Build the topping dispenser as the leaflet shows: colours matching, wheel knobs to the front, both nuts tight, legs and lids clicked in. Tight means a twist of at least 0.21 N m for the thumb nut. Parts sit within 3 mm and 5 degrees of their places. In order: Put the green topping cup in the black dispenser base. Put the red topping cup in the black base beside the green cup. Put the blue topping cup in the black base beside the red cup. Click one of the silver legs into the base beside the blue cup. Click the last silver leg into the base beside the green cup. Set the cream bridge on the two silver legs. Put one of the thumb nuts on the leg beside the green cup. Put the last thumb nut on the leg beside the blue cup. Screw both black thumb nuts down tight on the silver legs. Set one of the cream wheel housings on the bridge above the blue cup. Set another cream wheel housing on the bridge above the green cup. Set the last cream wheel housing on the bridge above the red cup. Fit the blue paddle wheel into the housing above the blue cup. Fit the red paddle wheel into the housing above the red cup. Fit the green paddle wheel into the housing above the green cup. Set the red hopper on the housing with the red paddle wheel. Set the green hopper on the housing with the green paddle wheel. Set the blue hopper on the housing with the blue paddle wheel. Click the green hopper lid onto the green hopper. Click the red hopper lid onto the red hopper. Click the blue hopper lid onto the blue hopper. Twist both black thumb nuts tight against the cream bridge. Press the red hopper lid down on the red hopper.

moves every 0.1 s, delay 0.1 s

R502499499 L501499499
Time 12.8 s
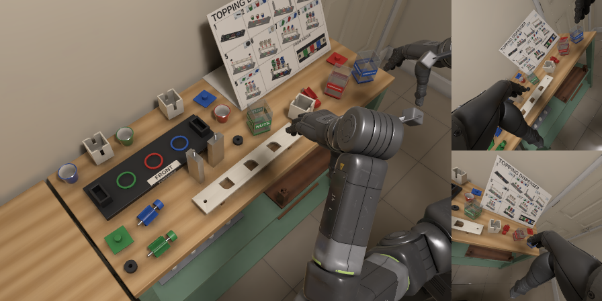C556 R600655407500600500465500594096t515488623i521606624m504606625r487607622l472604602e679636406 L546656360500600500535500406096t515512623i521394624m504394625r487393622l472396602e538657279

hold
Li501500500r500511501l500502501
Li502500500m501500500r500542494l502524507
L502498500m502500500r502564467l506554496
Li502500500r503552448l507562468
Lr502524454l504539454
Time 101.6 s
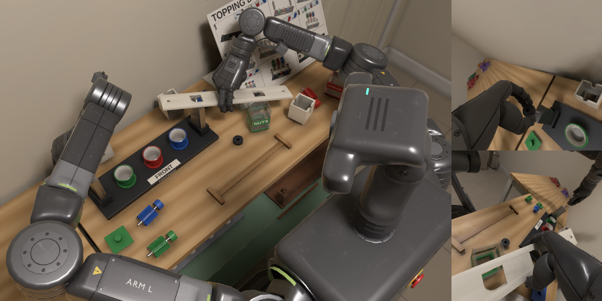C556 R503698431501600499443500418045t496516621i525571624m513580624r490543556l478542551e585666431 L417678365501600494597501523021t516473624i524437626m507436625r490457556l478459551e436629295

hold
hold
hold
L503499501
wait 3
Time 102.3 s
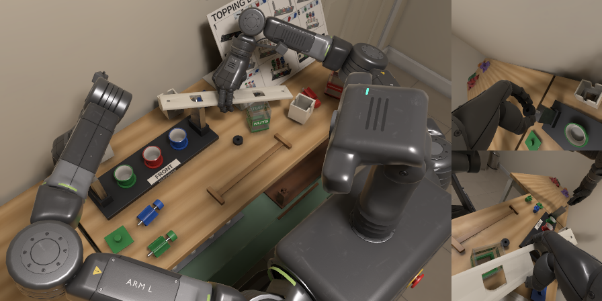C556 R503698431501600499443500418045t496516621i525571624m513580624r490543556l478542551e585666431 L418678365501600494597501522021t516473624i524437626m507436625r490457556l478459551e436629295

L501503502501500500500
L501506503502500500500
L501508503
L501506502
L501505501
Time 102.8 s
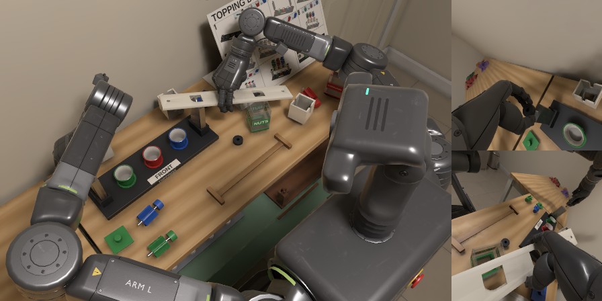C556 R503698431501600499443500418045t496516621i525571624m513580624r490543556l478542551e585666431 L418680365501600496597500523021t516473624i524437626m507436625r490457556l478459551e435631295

L501505501
hold
hold
hold
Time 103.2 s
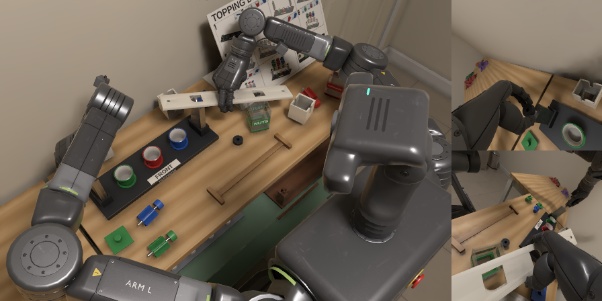C556 R503698431501600499443500418045t496516621i525571624m513580624r490543556l478542551e585666431 L418681365500600496597500523021t516473624i524437626m507436625r490457556l478459551e435631295

L500502503
L500500503
L499500503
L499499500
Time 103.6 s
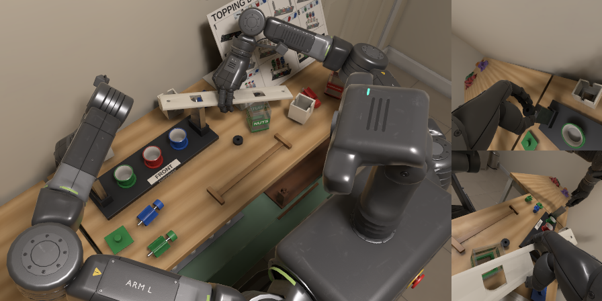C556 R503698431501600499442500418045t496516621i525571624m513580624r490543556l478542551e585666431 L418681366501600496597500522021t516473624i524437626m507436625r490457556l478459551e435631295

L500499499
L501499498
L502499498e501496499
L503499499
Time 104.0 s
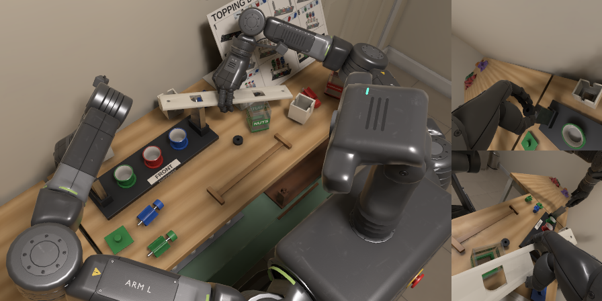C556 R503698431501600499443500418045t496516621i525571624m513580624r490543556l478542551e585666431 L417681365501600496597500522021t516473624i524437626m507437625r490457556l478459551e435631294

L504499500t501472490i498515495m499511496
L504499502
L503500503
L502500503t501473490m499513494
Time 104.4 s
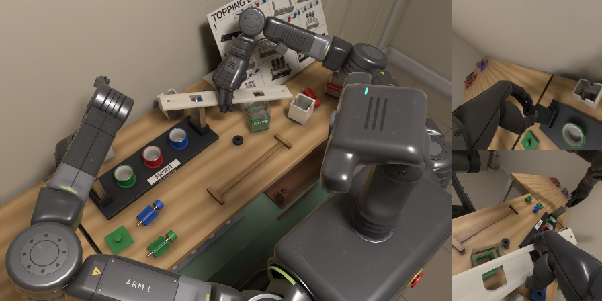C556 R503698431501600499443500418045t496516621i525571624m513580624r490543556l478542551e585666431 L418681365500600496597500522021t516472624i525437626m507436626r490457556l478459551e435630295

L501500503
L500499503
L500500501
L501501499
